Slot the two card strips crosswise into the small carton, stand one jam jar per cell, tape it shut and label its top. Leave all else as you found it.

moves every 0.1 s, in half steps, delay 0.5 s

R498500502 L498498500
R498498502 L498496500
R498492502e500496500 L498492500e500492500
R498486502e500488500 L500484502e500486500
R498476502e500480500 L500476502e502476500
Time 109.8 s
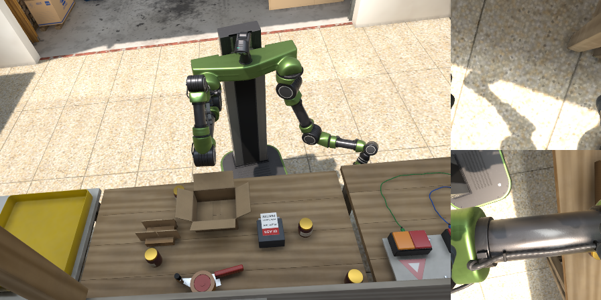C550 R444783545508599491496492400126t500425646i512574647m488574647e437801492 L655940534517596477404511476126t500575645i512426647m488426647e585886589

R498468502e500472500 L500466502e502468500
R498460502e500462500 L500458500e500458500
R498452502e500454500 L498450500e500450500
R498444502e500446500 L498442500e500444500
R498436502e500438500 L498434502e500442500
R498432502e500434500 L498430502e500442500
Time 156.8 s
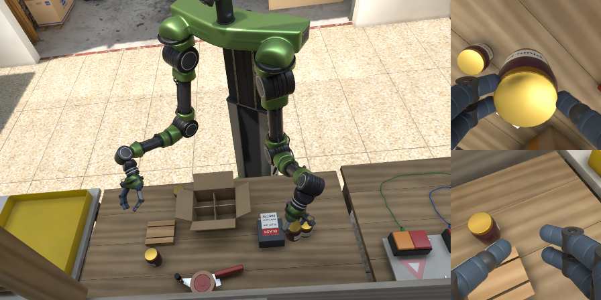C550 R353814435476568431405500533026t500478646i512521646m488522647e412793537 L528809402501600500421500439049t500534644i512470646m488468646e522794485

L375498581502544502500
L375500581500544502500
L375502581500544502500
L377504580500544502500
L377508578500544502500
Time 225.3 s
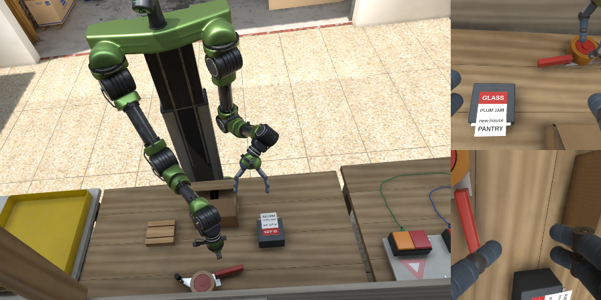C550 R450827389493595530477469592044t500469645i512530647m488530647e400770460 L490794433496568427400499505116t500567645i512434647m488434646e466794538

hold
hold
hold
hold
hold
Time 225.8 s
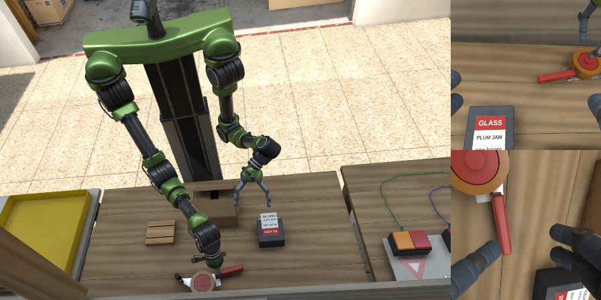C550 R450827376493595530478469592044t500469645i512530647m488530647e400770447 L491794420495568427400499506116t500567645i512434647m488434646e467794525

hold
hold
hold
R498504502e502502496 L498504502e502506498
R498518500e502516496 L498518500e502520498
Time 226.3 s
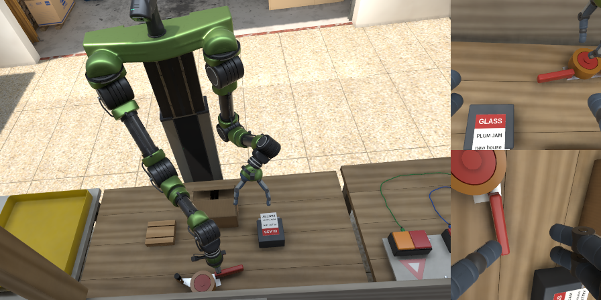C550 R450826377493595530478469592044t500469645i512530647m488530647e400770447 L491794421495568427400499506116t500567645i512434647m488434646e467794525

R498538500e502534496 L498538500e502536498
R498556500e500548498 L498556500e500550500
R498564502e500554498 L498566502e498556502
R498562502e500556498 L498564502e500558502
R498560502e500556498 L498558502e500558500
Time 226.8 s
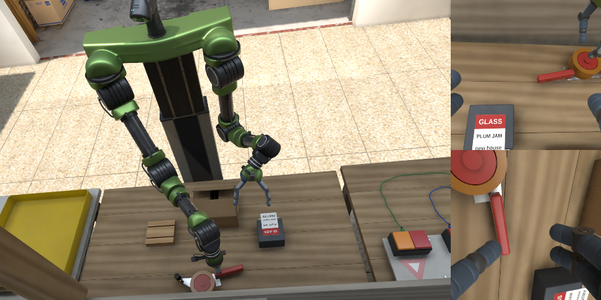C550 R450827377493595530478469592044t500469645i512530647m488530647e400770447 L491794421495568427400499506116t500567645i512434647m488434646e467795525

R498556502e500556498 L498554502e502558498
R498550502e500556498 L498550502e504558496
R498536502e500550498 L498538502e505554493
R498520502
hold
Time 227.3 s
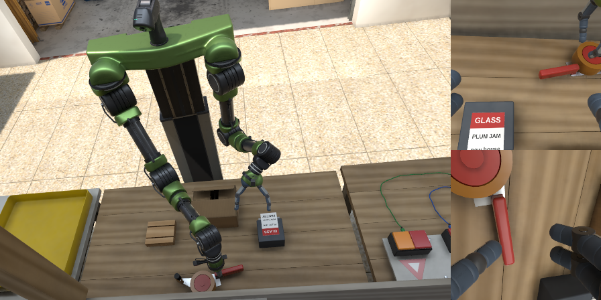C550 R450837377493595530478469592044t500469645i512530647m488530647e400779447 L491804420495568427400499506116t500567645i512434647m488434646e467803525

hold
hold
R496520500
R496542496
R495568494
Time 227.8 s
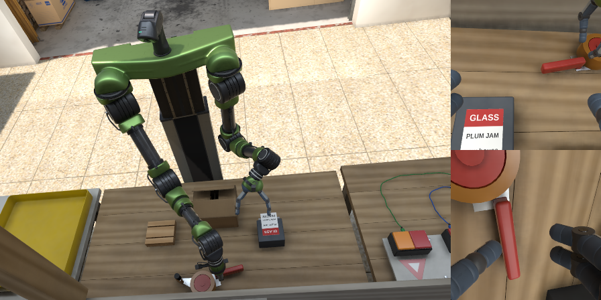C550 R450846377493595530478469592044t500469645i512530647m488530647e400789447 L491814420495568427400499506116t500567645i512434647m488434646e467813525

R495582492
R495582494
R496574498
R498562500
R498552500
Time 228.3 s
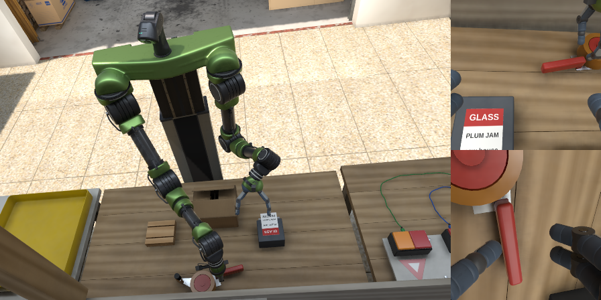C550 R450850376493595530478469592044t500469645i512530647m488530647e400790447 L491814421495568427400499506116t500567645i512434647m488434646e467814525

R498534502
R498520502
R498506502
Rt500504500i500496500m500496500
Ri500495500m500495500
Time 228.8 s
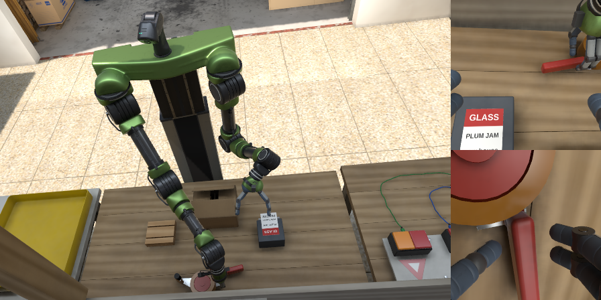C550 R449865375493595530478469592044t500469645i512530647m488530647e401787444 L491814420495568427400499506116t500567645i512434647m488434646e467814525

Rt500504500m500495500
Rt500504500i500495500m500495500
Rt500504500i500495500m500495500
Rt500504500i500495500m500495500
Rt500504500i500495500m500495500
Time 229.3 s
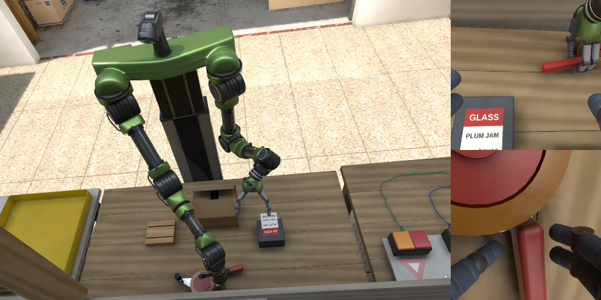C550 R449869375493595530478469592040t500471645i512528647m488528647e402785443 L491814421495568427400499506116t500567645i512434647m488434646e467814525

Rt500504500i500495500m500495500
Rt500504500i500495500m500495500
Rt500504500i500495500m500495500
Rt500503499i500497499m500497499
Rt500513495i500490496m500490496
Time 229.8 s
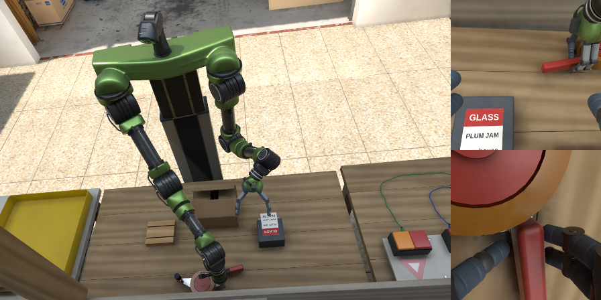C550 R449869375493595530478469592027t500477645i512521646m488521647e402785443 L491814420495568427400499506116t500567645i512434647m488434646e467814525

Rt500523489i500482492m500482492
Rt500525487i500480491m500480491
Rt500525488i500480491m500480491
Rt500524489
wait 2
R496488496493506495500
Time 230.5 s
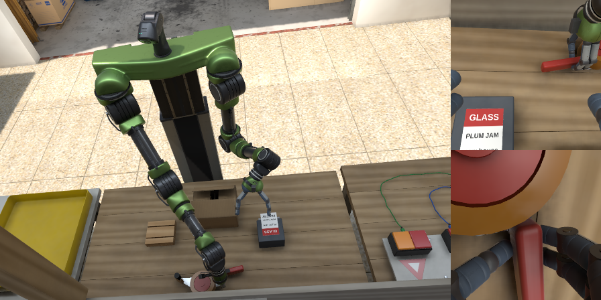C550 R449869375493595530478469592018t500481644i512517646m488516646e402785443 L491814420495568427400499506116t500567645i512434647m488434646e467814525

R493480491487510489500
R488468485478518484500
R484458481474522478500
R482452480469526475500
R478448480467528473500i500483493m500483493
R476446482465528471500
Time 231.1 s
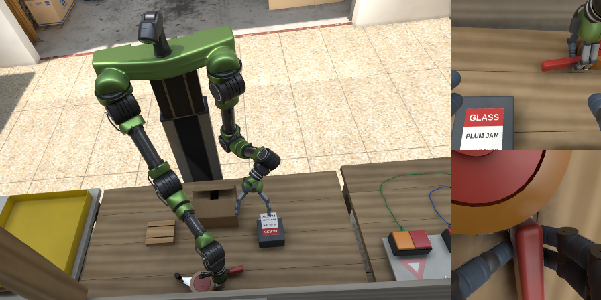C550 R449868375494596529479471593017t500482644i512516646m488516646e402786444 L491814420495568427400499506116t500567645i512434647m488434646e467814525

R472444485465528471500
R471444487465526471500
R469446491465528473500
R465444493465528473500
R463444496465528473500
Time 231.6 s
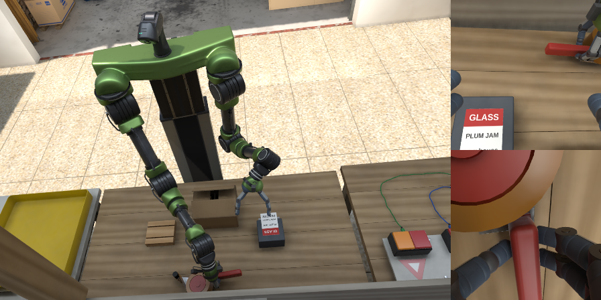C550 R447861370513599510491491599016t500481645i512515645m488514645e393797454 L491814420495568427400499506116t500567645i512434647m488434646e467814525

R462440500465528471500
R460438504465526471500
R459430508465526473500
R457424510465526473500 L494498501
R455416512465528473500t500526487i500482493m500484494 L477500490500506500500
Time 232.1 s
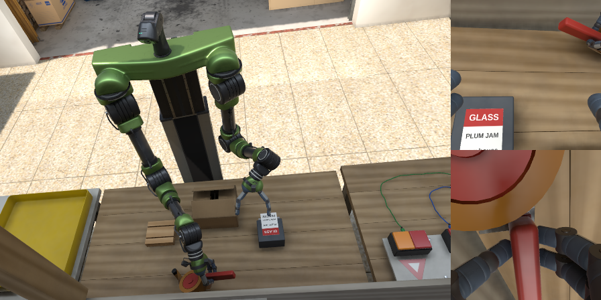C550 R442850367531594483511514598016t500481645i512515645m488514645e383806467 L491814420495568427400499506116t500567645i512434647m488434646e467814525

R455412516465528473500 L453502476498514498500
R456410520465526473500 L424504459498524498500
R454412525467526473500i500479491 L398506448496530498500
R454412527465526473500 L382508439496534498500
R453414531465528473500 L373508434496538498500
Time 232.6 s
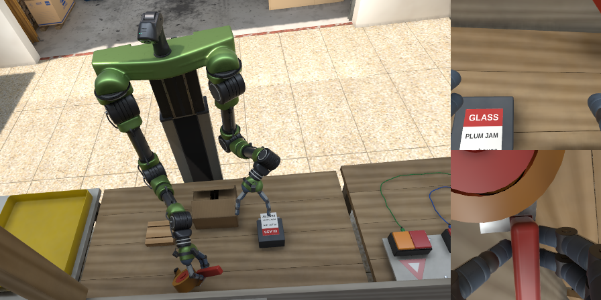C550 R434837367542579456533532589016t500481644i512515646m488514645e374812480 L490814420495568427400499506116t500567645i512434647m488434646e467814525

R453416533465528473500 L369508432496540498500
R453420537465528473500 L369508432496540498500
R454422539465528473500 L369508432496540498500
R456426541465528473500 L369508430496538498500
R454430541465526473500 L369508430496538498500
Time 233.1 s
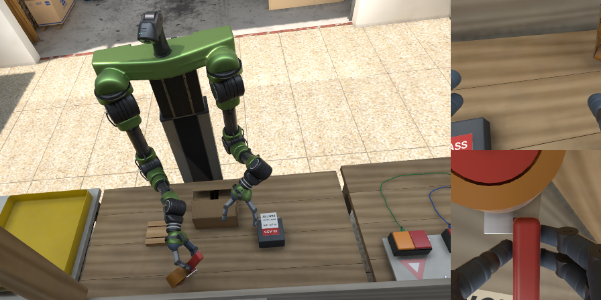C550 R425819370545558432555542572016t500482644i512517647m488514645e368814492 L473815411484567428403501523116t500567645i512434647m488434646e471814521

R445434538467526471500 L369508430496540496500
R428440527475522470500t500523489i500478490 L371508432496540496500
R407448511483516468500 L371508432496540498500
R387456495491510469500 L373506432496538498500
R372462482497504466500 L377506436496536498500
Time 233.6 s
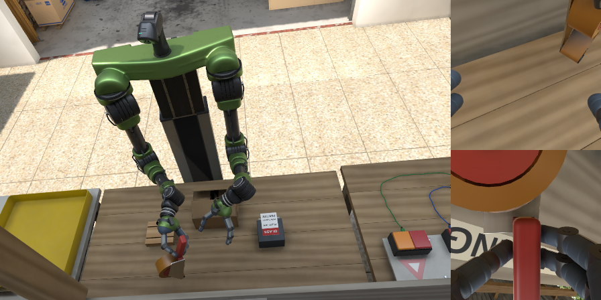C550 R415802377537529412577543547016t500483644i512517647m488515645e360814504 L444817395464566434413504550116t500567645i512434647m488434646e473813503

R365466477501500468500 L394504446496530498500
R363468475503500468500 L417502458496524498500
R363468475503500468500 L449500475
R365466475503500466500 L477498490498508500500
R363466475503500466500 L494498499
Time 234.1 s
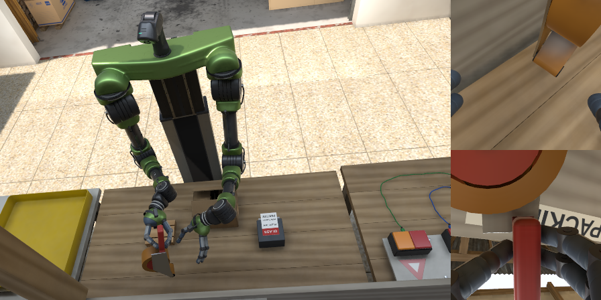C550 R399793379532512406589531534016t500483644i512517646m488515645e357814510 L421819383451565443428506569116t500567645i512434647m488434646e470809487

R365464475503498466500
R367466475503498468500
R373468474503498470500
R392472480501500474500
R416476486502500480500
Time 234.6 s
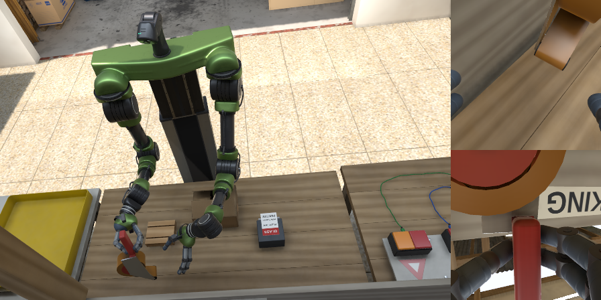C550 R372788373535507407593508535016t500483644i512517646m488515645e362813514 L408820376444565448438508578116t500567645i512434647m488434646e465804474

R451484493501500486500
hold
hold
R500496504
hold
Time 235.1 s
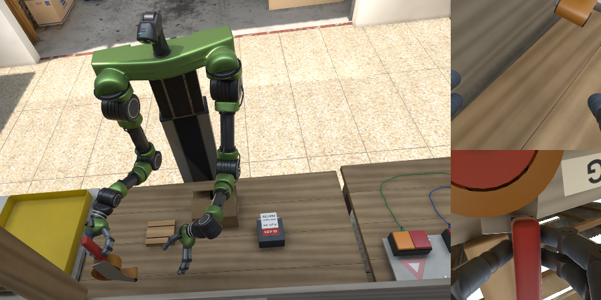C550 R347782367537502407592488536016t500483644i512516646m488515645e364814503 L407820375444565448438508578116t500567645i512434647m488434646e465803473

hold
hold
hold
R504496504 L504498504
hold
hold
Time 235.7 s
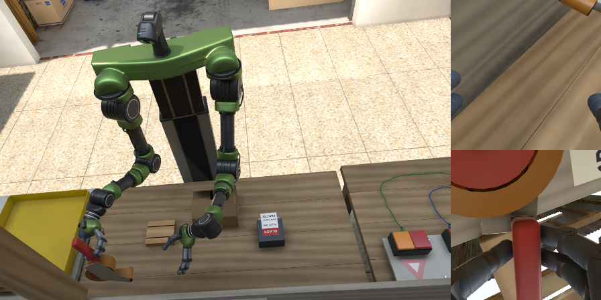C550 R342781367537501407592483536016t500483644i512516646m488515645e363814499 L408820376444565448438508578116t500567645i512434647m488434646e465803473

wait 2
B499502500
B494506498
B487513496
B480520494
R507490511i500478490m500483494 L507494509 B474528493
B468534492
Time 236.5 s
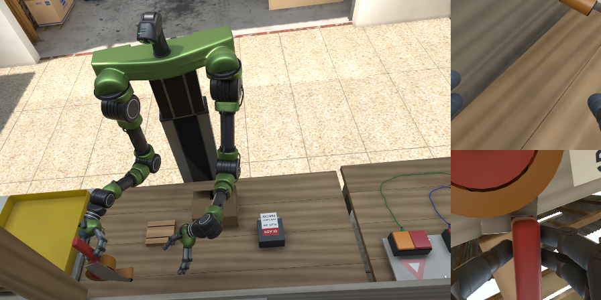C550 R342781367537501407592483536016t500483644i512516646m488515645e363814499 L408820376444565448438508578116t500567645i512434647m488434646e465804473

B463539490
B459542488
B456546487
B453549487
B451551487
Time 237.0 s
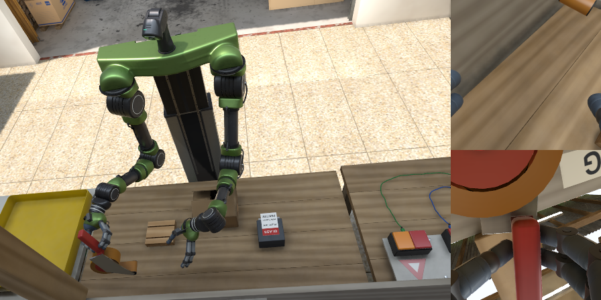C550 R346781376535501407592483535016t500483644i512516646m488515646e370814509 L412820384443565449439508579116t500567645i512434647m488434646e471804482

B451551487
B452551486
B453550486
B455547487
B458543489
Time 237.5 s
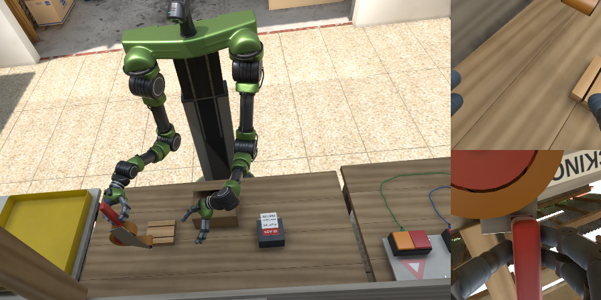C550 R359781405531501405594483531016t500483644i512516646m488515646e388814536 L425820410441565452443508582116t500567645i512434647m488434646e488804504

B463539490
B468534491
B473528492
B479521494
B486515496
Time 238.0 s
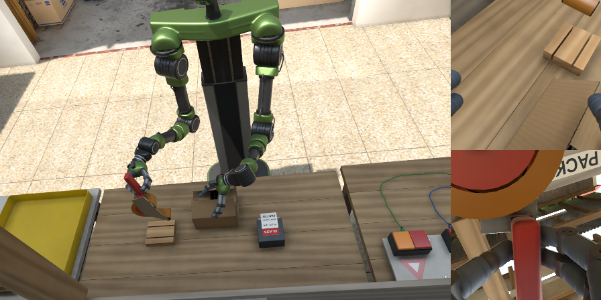C550 R376781437527501404595483526016t500483644i512516646m488515646e411814566 L443820438438565455447508584116t500567645i512434647m488434646e509803529

B493508498
hold
hold
hold
hold
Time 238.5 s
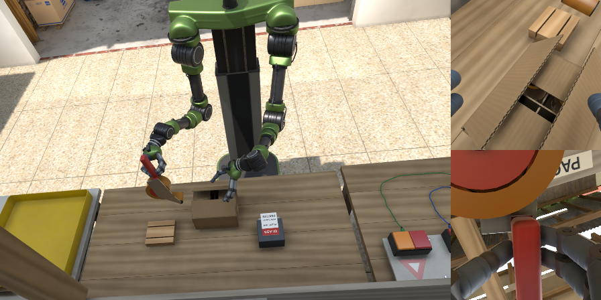C550 R388781457524501403596483523016t500483644i512516646m488515646e427814584 L454820456437564457449508586116t500567645i512434647m488434646e524803545

hold
hold
hold
hold
R500500500500500498500 L502502500
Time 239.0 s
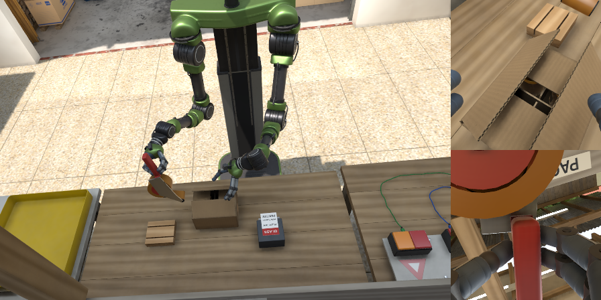C550 R388781458523501403596483523016t500483644i512516646m488515646e428814586 L455820457437565457450508586116t500567645i512434647m488434646e525803547

R490516501503500492500 L504520500
R478536498508500483500 L506542497
R461560494515500472500 L506560497500498500500
R451580491521502464500 L506566499t500496500i500504500m500505500
R445594489520502460500 L504558500t500488500i500512500m500513500
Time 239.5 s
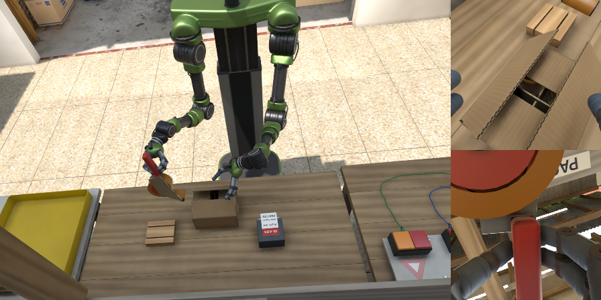C550 R389781459523501403596483523016t500483644i512516646m488515646e429814587 L455820458437565457450508586116t500567645i512434647m488434646e525804547

R445602491518502456500 L502548502t500488500
R447606495514502454500 L502538502t500494500i500510500m500505500
R450606499507502451500 L502536504t500495500i500505500m500504500
R452608503503502451500 L502534504t500495501m500505501
R454610502501504452500 L502536502t500494501i500502501m500506501
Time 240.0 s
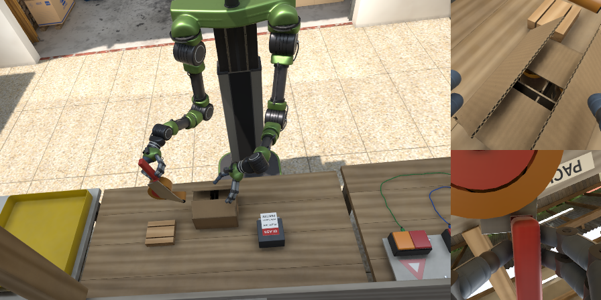C550 R384789457523504403593470521016t500482644i512516646m488515646e427814584 L456828457437565457449508586115t500566646i512434647m488435646e526804548

R454608502501504452500 L502536502t500492500i500504500m500508500
R456604502501504454500 L502538502t500493500i500505500m500507500
R468592503500502460500 L504536502t500492500i500506500m500506500
R478576502501502468500 L504536502t500493500i500506500m500506501
R490564501499502474500 L504528504i500504500m500504501
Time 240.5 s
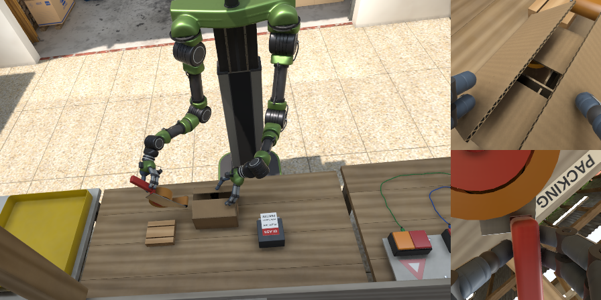C550 R372813456524504403577438517016t500482644i512516646m488515646e424814580 L456837457437564456449508586089t500553646i512448647m488447647e526805549

R498556502502502478500 Lt500498500i500500499m500501501
R502552502500500480500 Lt500501500i500497500m500499500
R504546502500500482500 Lt500503500i500496500
R504532500 Lt500504500i500496500m500498500
Lt500505500i500497500m500497500
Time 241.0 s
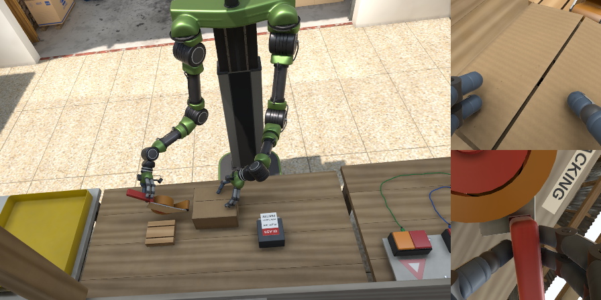C550 R365831456523498403558420515016t500482644i512515646m488515646e420813577 L456843457437564456449508586077t500547646i512454647m488452646e526805549

Rt500523490i500479490m500482493
R502500502 Lt500505500i500498500
R502498502502500498500 L502512504m500496500
Lt500506500
Li500499500
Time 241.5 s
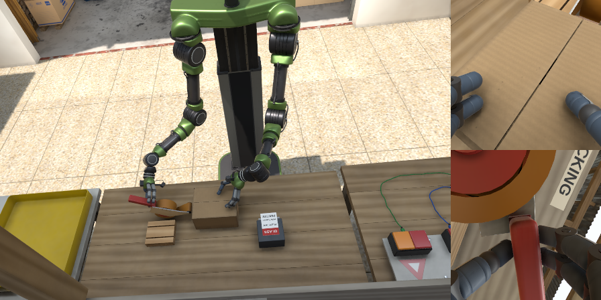C550 R364842456522495403547413515016t500482644i512515646m488515646e418813575 L456843457437564456449509586077t500546646i512452647m488453646e526805549

R502496502500500498500
R504500500499500494500
R506508499499498488500
R512510499500496484500 Lm500495500
R516510500500496484500
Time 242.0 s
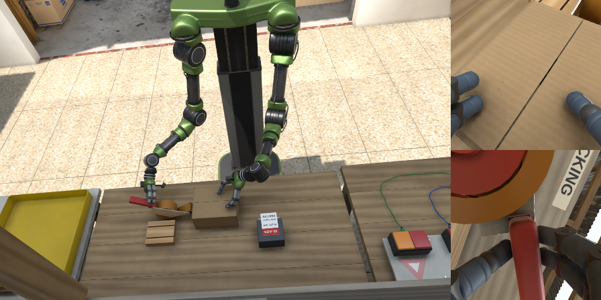C550 R365843456522496403547413514016t500482644i512515646m488515646e418813575 L456843457437564456449509586078t500546646i512450647m488453646e526805549

R516504500500498484500
R512500501500498484500 Li500499500
R510498501500498482500m500481492
R508498501500498480500
R508498501500500480500
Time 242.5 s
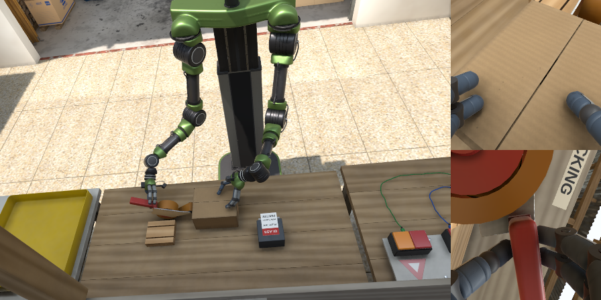C550 R366844456523495403542410515016t500482644i512515645m488515646e418813575 L456843457437564456449509586078t500547646i512449647m488453646e526805549

R508498501500500480500i500482492m500479491
R508498501500500482500
hold
hold
hold
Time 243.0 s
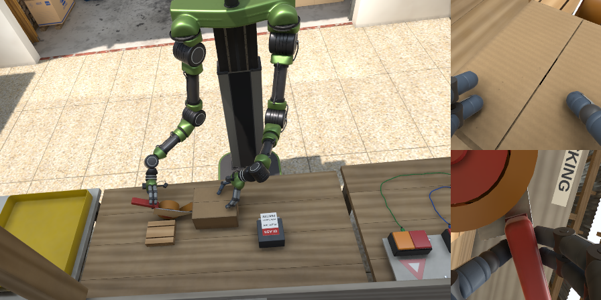C550 R367845456523492403532406515016t500482644i512513645m488516647e417813574 L456843457437564456449508586079t500547646i512449647m488453646e526805549

Rt500524489i500484493m500478490
hold
hold
R506490501
R506480501
R506472501502500496500
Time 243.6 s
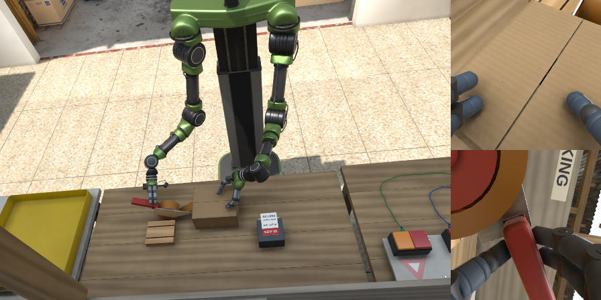C550 R367845456522491403525404515016t500481644i512512645m488517647e417813574 L456843457437564456449508586079t500547646i512449647m488453646e526805549

R506468501
R506466501504500496500
R506466501
R506466501i500485493m500477489
R506468501502500496500
R506468501
R506466501502500498500
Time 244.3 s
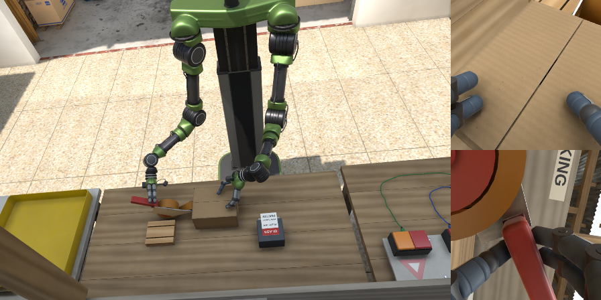C550 R367840456521492403525404514017t500481644i512512645m488517647e418813575 L456843457437564456449508586079t500547646i512449647m488453646e526805549

R504456502500500502500
R506444501501500512500
R516434500500498522500
R526428501501498532500
R536430500500496538500
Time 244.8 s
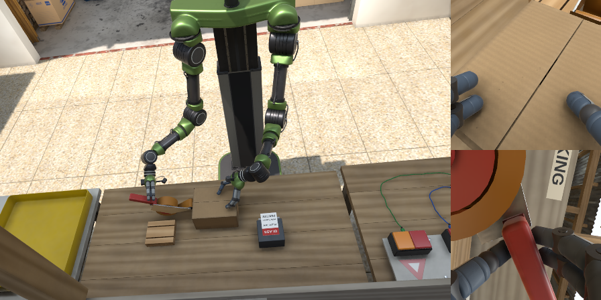C550 R367835456521493403526404513017t500481644i512512645m488517647e418813576 L456843457437564456449508586079t500547646i512449647m488453646e526805549

R542430502500496542500
R544430502500496544500
R544428502501496546500
R546430501501496546500
R546430501501496546500
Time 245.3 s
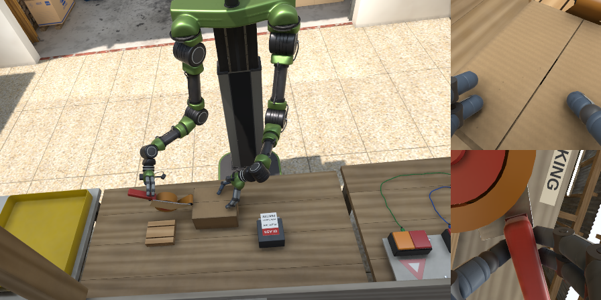C550 R370824456523497403538408512016t500481644i512513645m488516646e420814577 L456843457437564456449508586079t500547646i512449647m488453646e526805549

R552436501501496546500
R559444502500498544500
R566454502500498544500
R570460501498500542500
R575464503498500542500
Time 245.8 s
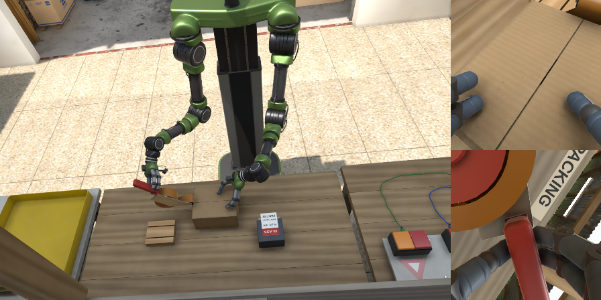C550 R378811456525505403565425513016t500481644i512513645m488516646e424814581 L456843457437564456449508586079t500547646i512449647m488453646e526805549

R575466503498500540500
R577466503498498542500
R577468503500498540500
R575470503500498540500
R571472503500500538500
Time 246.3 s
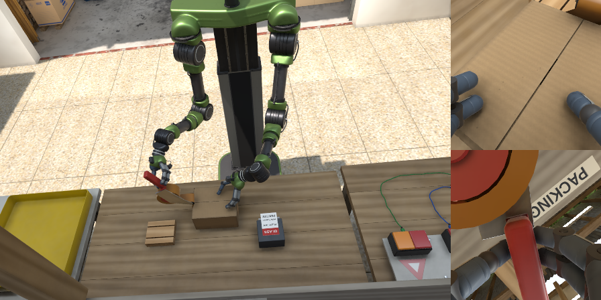C550 R390802456523514404584448513016t500481644i512513645m488516646e427814584 L456843457437564456449508586079t500547646i512449647m488453646e526805549

R562480502498500536500
R554488501497500530500
R546496501499500526500
R538502502500500522500
R526502501
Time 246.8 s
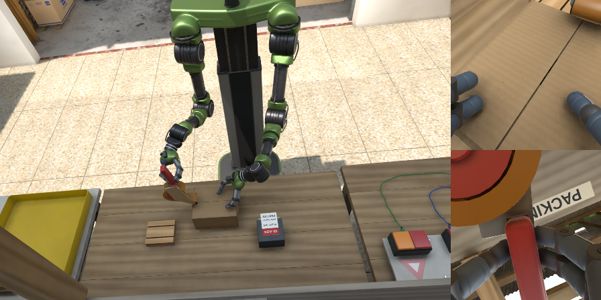C550 R405796456519519404595474514016t500481644i512513645m488515646e429814589 L456843457437564456449508586079t500547646i512449647m488453646e526805549

hold
R506498501i500485494
hold
R502498502500500502500
hold
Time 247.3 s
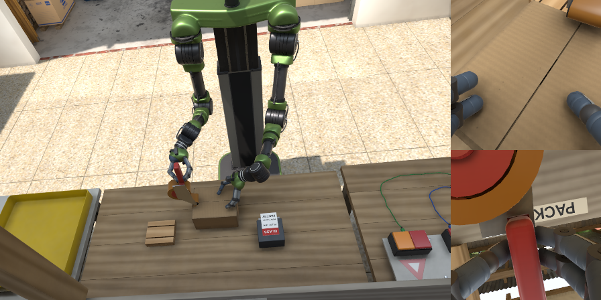C550 R415795456515522404599494513016t500481644i512514645m488515646e429814592 L456843457437564456449508586079t500547646i512449647m488453646e526805549

hold
hold
R500502502498500504500
R500512504499504506500
R500518504499504508500
R502516504
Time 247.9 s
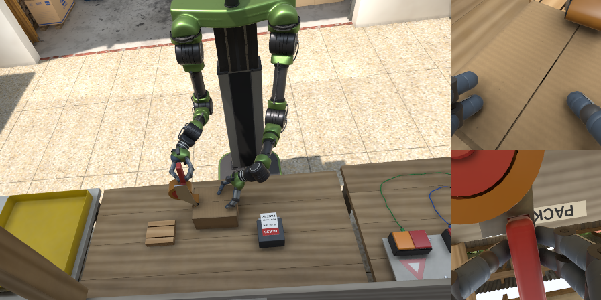C550 R416795456514523404599495513016t500481644i512514645m488515646e429814592 L456843457437564456449508586079t500547646i512449647m488453646e526805549

R500512502
R500512502
R504510500
R512508501502500500500
R520506500502500498500
R526506499
